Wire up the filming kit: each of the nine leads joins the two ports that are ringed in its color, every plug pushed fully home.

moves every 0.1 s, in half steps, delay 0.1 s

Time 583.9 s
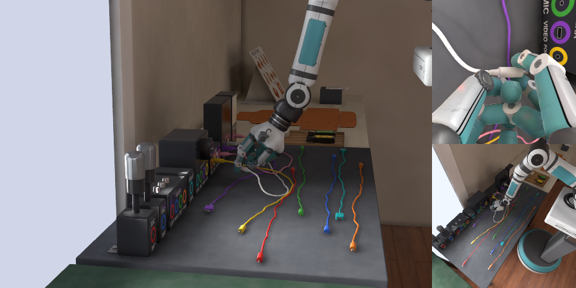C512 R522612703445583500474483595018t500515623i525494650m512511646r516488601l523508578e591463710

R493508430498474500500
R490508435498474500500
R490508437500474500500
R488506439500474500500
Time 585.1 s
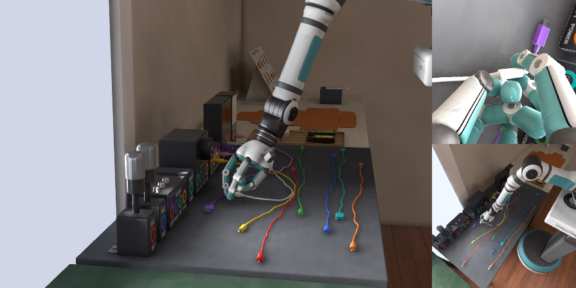C512 R514618663454583470426483566019t500515623i524494650m513512646r516488601l523508578e589476697

R499518484
R501514494498498500500
R502504500
hold
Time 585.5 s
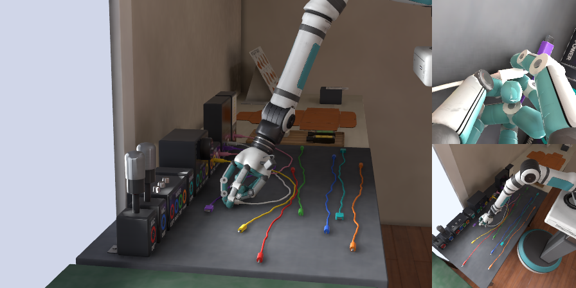C512 R513621660454583468425483564019t500515623i524494650m513512646r516488601l523508578e588479696

hold
Ri502499500m504506500
Ri504499500m506508499
Ri505498500m506508499
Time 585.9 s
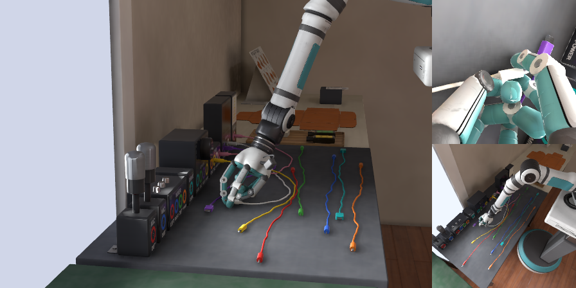C512 R513621660454583468425483564021t500515622i525494650m514514646r516488601l523508578e588479696

Rm506508498
Ri500500501m505507500
Ri499500498m502504501
Ri499499497m499502502
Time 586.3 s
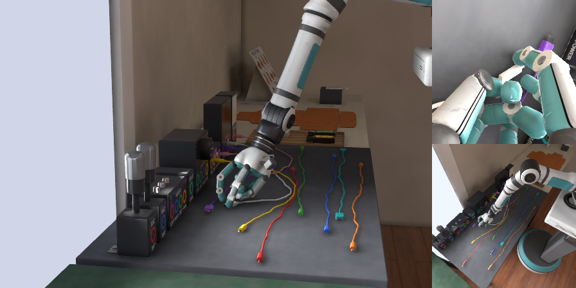C512 R513621660454583468425483564029t500515622i528493650m521524645r516488601l523508578e588479696

Ri501498497
Rm498500501
hold
Ri501499499
hold
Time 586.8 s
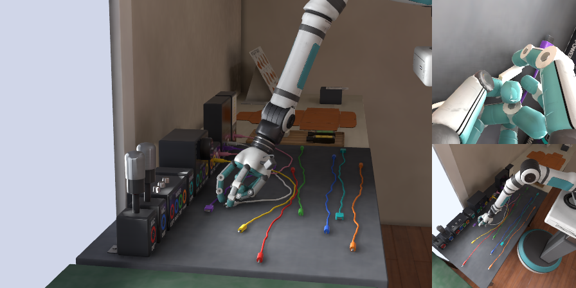C512 R513621660454583468425483564028t500515623i529491647m519524646r516488601l523508578e588479696

Rt500504496i496501499m497497500r495497509
Rt500477519r493500512
Rt500482511i497501500r492501513
Rt500483507r493502512
Rt500483505r497502509
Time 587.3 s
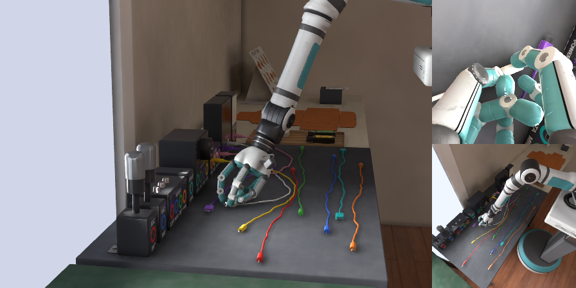C512 R513621660454583468425483564012t500499634i526491647m516522646r508488616l521507589e588479696

Rt500484503i498501500r499502507
Rt500484503i496502500r498503508
Rt500484502i495503500r498503508
Rt500484501i494504499r498503508
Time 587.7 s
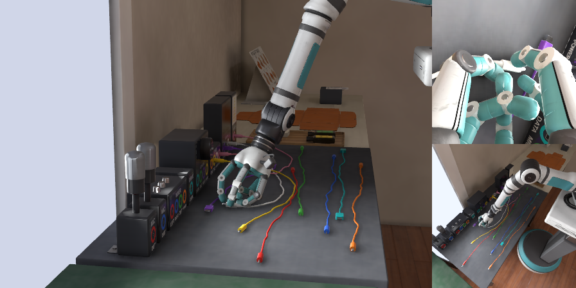C512 R513621660454583468425483564020t500485635i526491648m516521646r508490623l520507592e588479696

Rt500491501i494504497r497503507
Rt500493509i495502495
Rt500500511i498499496r499501502
Ri500496497
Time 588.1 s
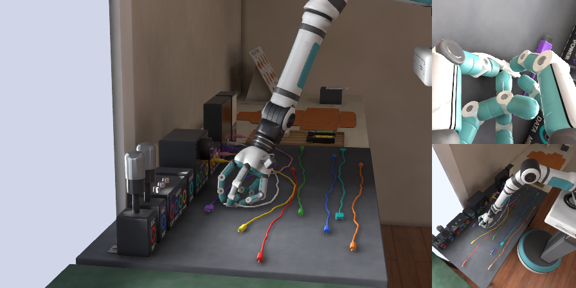C512 R514620660454583468425483564021t500480639i521495644m516521646r505493630l520507593e589478696

Rt500497507i504495501
R498506502i504498503
R498490502502502502500
R502474500500506502500i501501502
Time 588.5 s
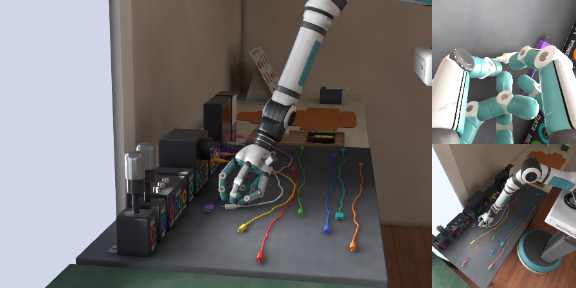C512 R514619660455583468425484564020t500481643i525491645m516521646r505494631l520507593e589478696

R510468498497512505500
R518468501495516507500
R525472501496518509500
R526476499496524511500
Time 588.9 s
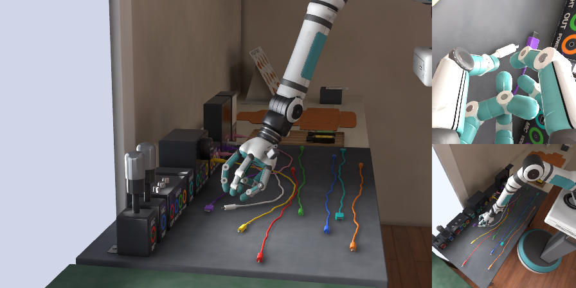C512 R516613660449581470432483571023t500477646i525491647m516521646r505493631l520507593e591472695

R529478501494528513500
R531480500496528513500
R527480501496526511500
R521484502498520509500
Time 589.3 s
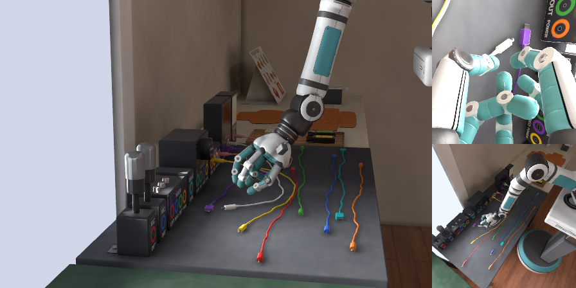C512 R521609660437575479448480583023t500477646i525492647m516521646r505493631l520507593e595468690

R513488502499514506500
R506494501
hold
R502498502
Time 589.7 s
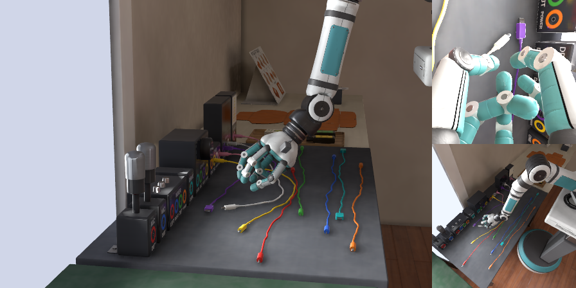C512 R524607660433572484456479587023t500477646i525491647m516521646r505493631l520507593e598466687

hold
Rt500506503r504494490
Rt500522494r507490485
Rt500532480r507491485
Rt500535469r505494487
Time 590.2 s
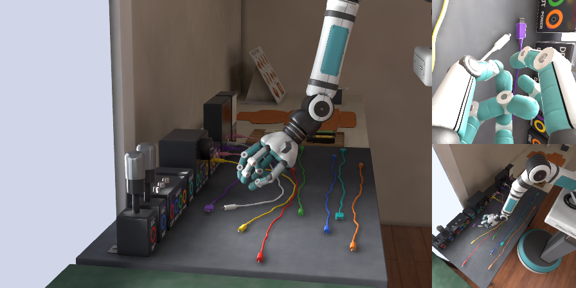C512 R524607660433572484456479587019t500490644i525491647m516521646r509487622l520506593e598466687

Rt500529468r502495488
Rt500524471r500494489
Rt500522468r499494488
Rt500520471r499494488
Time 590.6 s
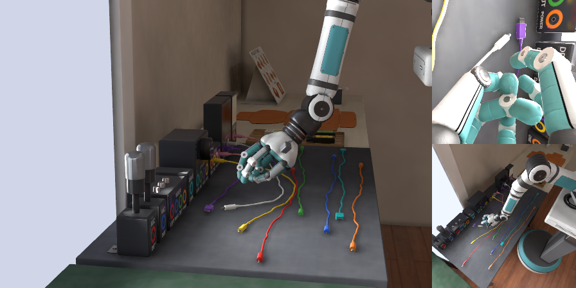C512 R523607660433572484456479587020t500509630i525491647m516521646r514488613l522507588e598466687

Rt500519474r499494488
Rt500518474r499493487
Rr499493486
Rt500517473r499493486
Rt500517472r499493485
R500500500
R488512492498494502500t500517475r499493485
R475526484499488504500
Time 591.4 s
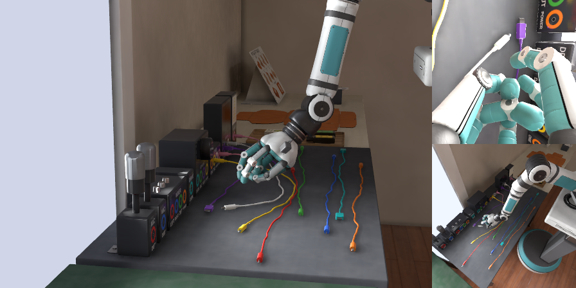C512 R523608660433572484456479587021t500511627i525491647m516521646r514490607l522508584e597468687

R466538480499486504500
R465542478499486504500t500516475
R474540482498490502500t500516474
R486534490498494502500t500516472
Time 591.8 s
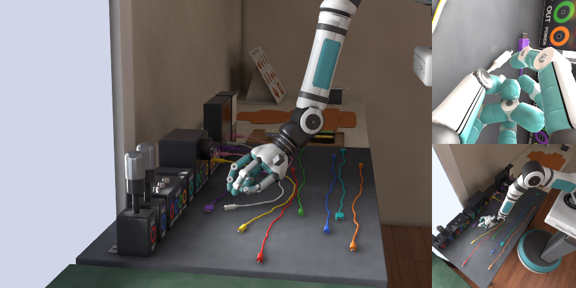C512 R516615655433570477449478583021t500512628i525491647m516521646r514490607l522508583e593476687

R495530497t500516473
R500526500t500516475r498493487
Rt500516476
R504504501
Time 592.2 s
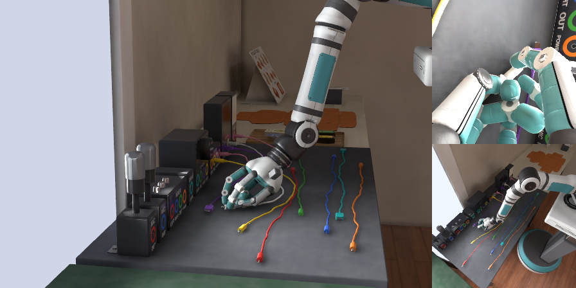C512 R514623654433569475447478582021t500512626i525492647m516521646r514490605l522508582e591484686

Rt500516475
R502502502t500515474
hold
Rt500515474
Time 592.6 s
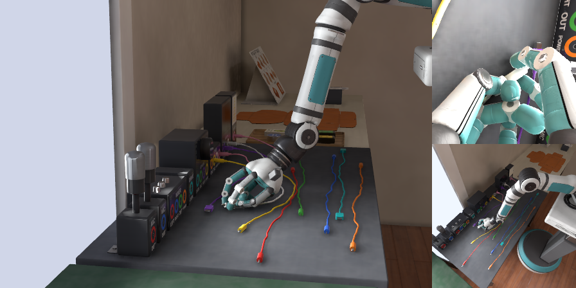C512 R514623654433570475447478582022t500513626i525492647m516521646r514490605l522509581e591484686

Rt500515476
hold
Ri490503500m494492501
Rt500515475
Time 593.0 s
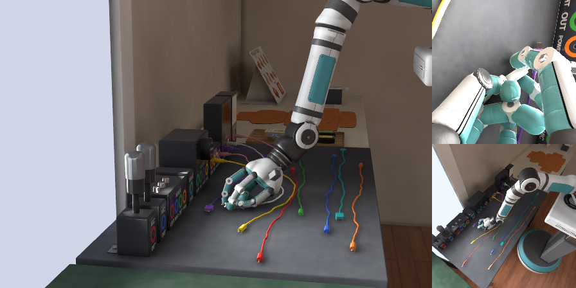C512 R514623654433570475447478582022t500513626i525492647m516521646r514490604l522509581e591485686

Rt500515474i492503500
Ri493503499m494492498
Ri490505497m492488495
Rt500515476i487506495m491485493
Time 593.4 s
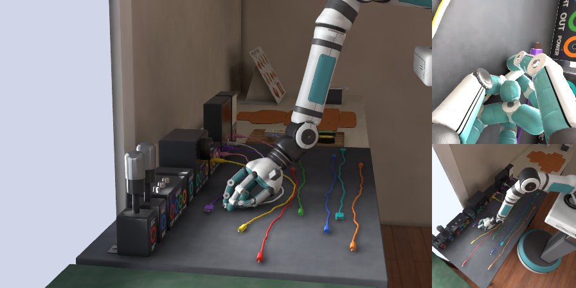C512 R514622653432569475447478582018t500513625i519493648m511517649r514490604l522508581e591484686

Ri485508492m490483490
Ri484509490m492482489
Rt500515475i486511490m494483490
Rt500515474i488512491m497483491
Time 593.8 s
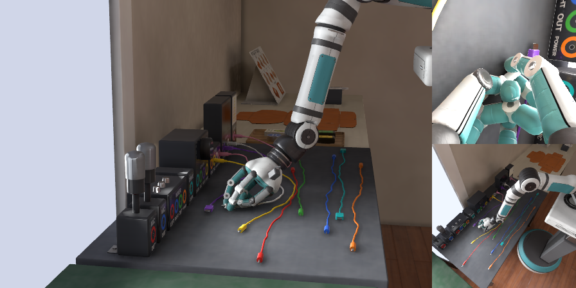C512 R513622653432568475447477582015t500513626i515493648m508515648r514490604l522508581e591484686

Ri490514491m499483491
Ri491515491m501483491
Rt500515476i491516491m502483491
Ri490517490m502481490
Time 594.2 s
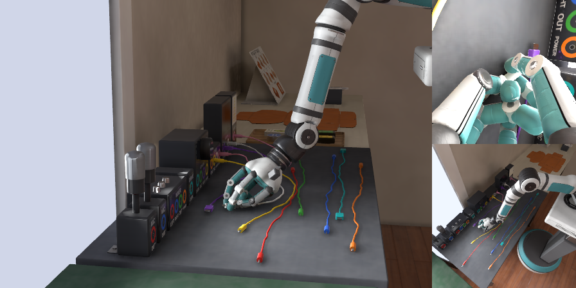C512 R513622653432569475447477582016t500513625i516494647m509515647r514490604l522508581e591485686

R507496505i489518490m501480490
R509476504500502498500t500515475i487518490m500478490
R511456504500504498500
R513446504500506500500
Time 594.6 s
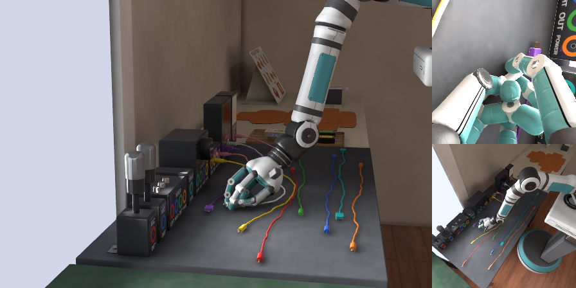C512 R514621654433569475447478582016t500513626i516494646m510515646r514490604l522508581e592482686

R516444511500508500500
R518442521500510500500
R519442535502512498500
R520446551502512498500
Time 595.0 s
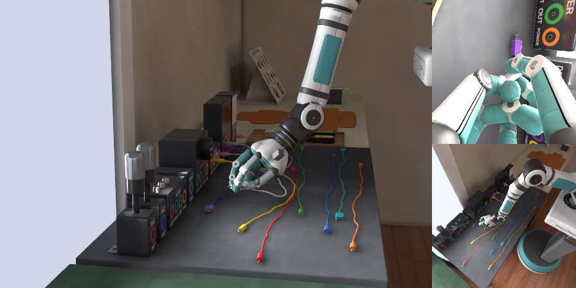C512 R518607657431570480453478585016t500513625i515494646m509515646r514490604l522508581e596468688

R521448567502512498500
R523450579501514496500
R525452587501516496500
R524456593501516496500
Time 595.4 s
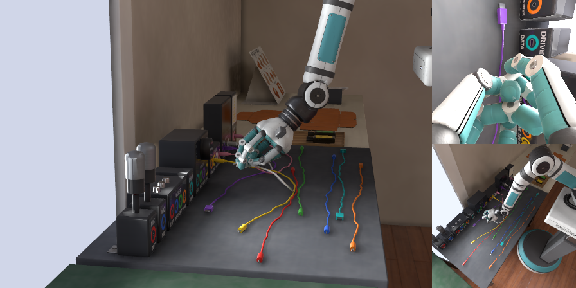C512 R522597672432572487461479589016t500513625i515494646m509515646r514490604l522508581e600455696

R525464597501516496500
R525474601501516496500
R526486605501516494500
R526498605501516494500
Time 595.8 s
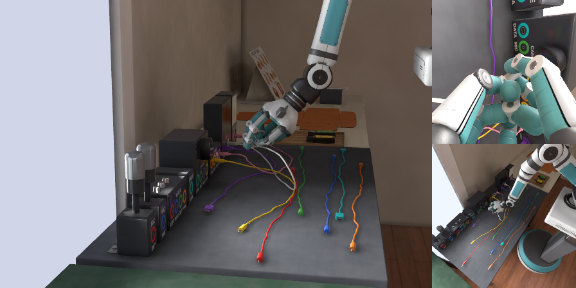C512 R527590691433574494469479593016t500513625i515494646m509515646r514490604l522508581e602448704

R526510605501516496500
R526522603499516496500
R525532599499516496500
R524540595501516496500
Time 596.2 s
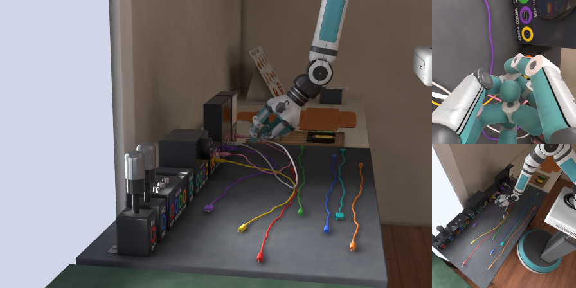C512 R532594716436577503481481596016t500513625i515494646m509515646r514489604l522508580e600448719

R519542590501514496500
R514540585499512496500
R505538578499512496500
R493536569500510498500
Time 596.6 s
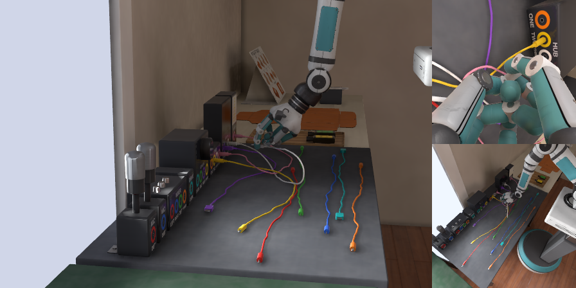C512 R536603735439579509490482598016t500513625i515494646m509514646r515489604l522508580e595455730

R480532555
R465528539502502500500
R452524525
R446518514
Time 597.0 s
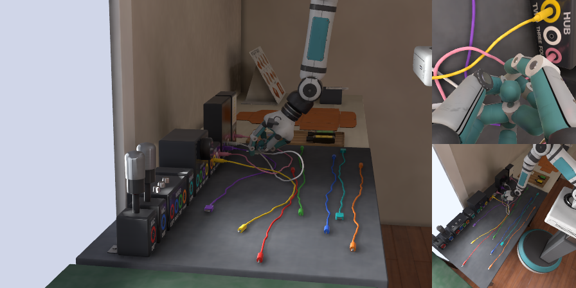C512 R530610746440579511493481598016t500513625i515494646m509514646r515489603l522508580e591462736

R447514508
R450510503
R464508501
R482502499
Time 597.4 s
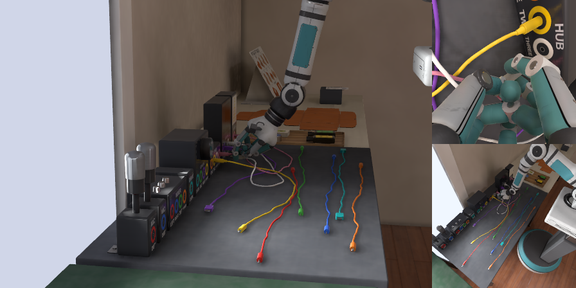C512 R519613747440579511493481598016t500513625i515494646m508514646r515489603l522508580e589467736

hold
hold
hold
R495498505497498496500
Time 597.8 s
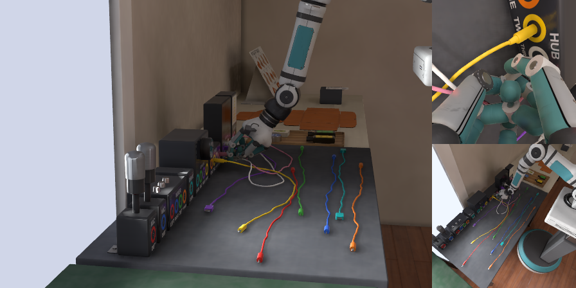C512 R517614747440579511493481598016t500513625i515494646m509514646r515489603l522508580e589468735

R485496507497494494500
R481496510499492492500
R483496509499494492500
R487496507
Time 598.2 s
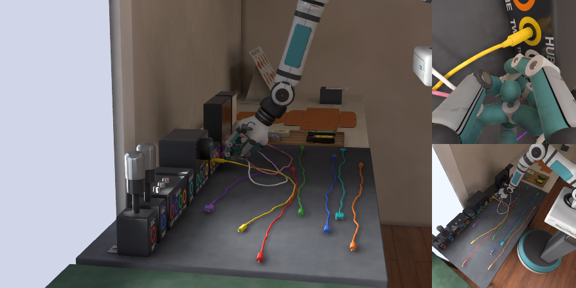C512 R513614748444582508488483598016t500513625i515494646m509514646r515489603l522508580e589469737

R491496504500498498500
R493498503
R493498503
R494498503
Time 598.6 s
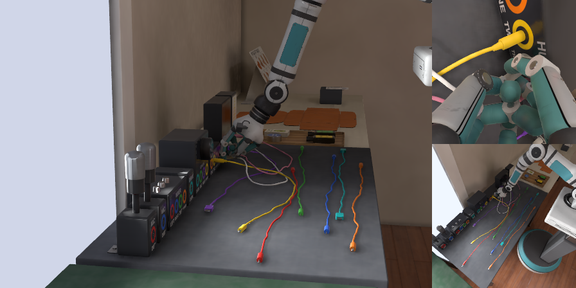C512 R511614749445583507487483598016t500514625i515494646m508514646r515489603l522508580e589469738

R494496501
hold
hold
hold
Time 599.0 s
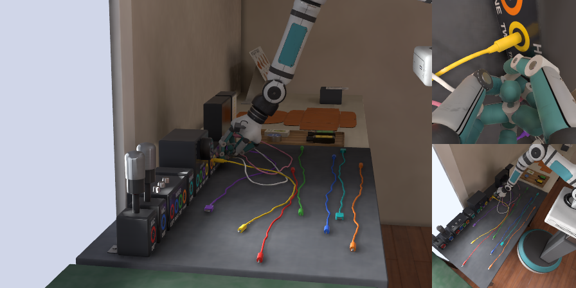C512 R510614749445583507487483598016t500514624i514494646m508514646r515489603l522508580e588469738

R496496503
R493496503
R490496502
R490496502
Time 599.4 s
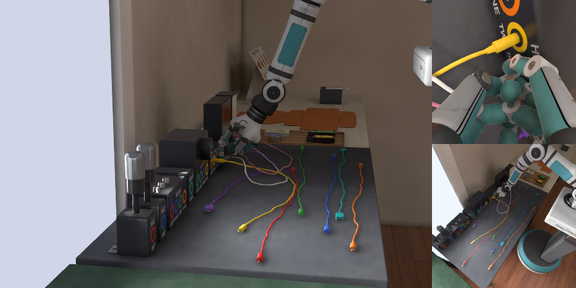C512 R509613749445583507487483598015t500514625i513493646m506513645r515489603l522508580e588470738

R493496503
R494496503
hold
hold
hold
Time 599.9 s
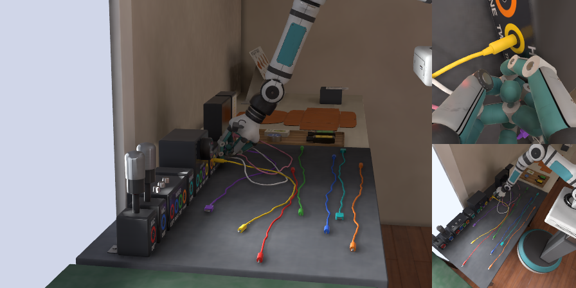C512 R508613749445583507487483598015t500514625i511492645m504513645r515489603l522508580e588470738

hold
R492496501
R490494502
hold
hold
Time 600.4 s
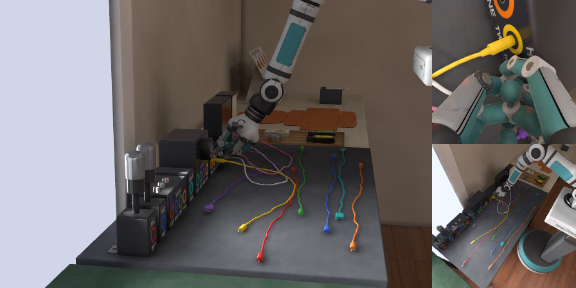C512 R508613749445583507487483598015t500514624i510492644m503513644r515489603l522508580e588470738

hold
hold
hold
R502496502
R510496500
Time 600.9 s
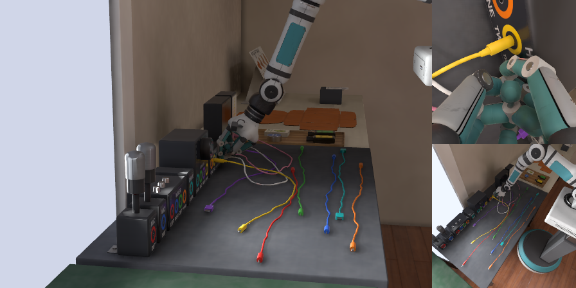C512 R508613749445583507487483598015t500514624i510492644m503513644r515489603l522508579e588470738

R510496500
hold
hold
hold
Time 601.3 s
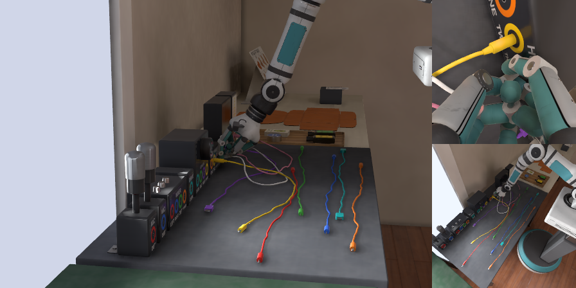C512 R509613749445583507487483598016t500514624i512493646m506513645r515489602l522508579e588469738

Ri510497500m506508500
Rt500514476
Ri510497500m506508500
R502498500i510496499m506509499
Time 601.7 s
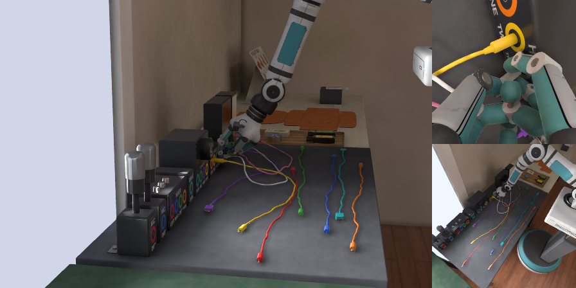C512 R509613749445583507487483598019t500514624i518491645m509517645r515489602l522508579e589469738

Rt500514478i505498500m506508499
Ri502499501m507509500
Rm510511503
Rt500514476i499501501m512512506
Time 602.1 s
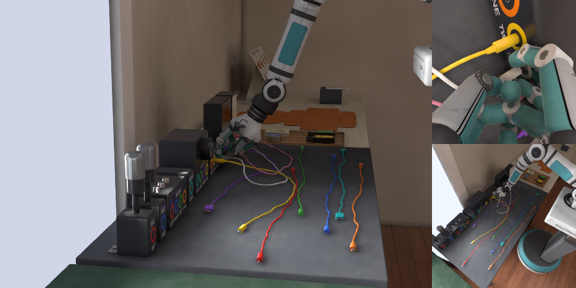C512 R510613749445583507487483598023t500514625i525488646m511522642r515489602l522508579e589469737

Rm510508506
Rm508503505
Rm507500504
Rt500513478m506498504
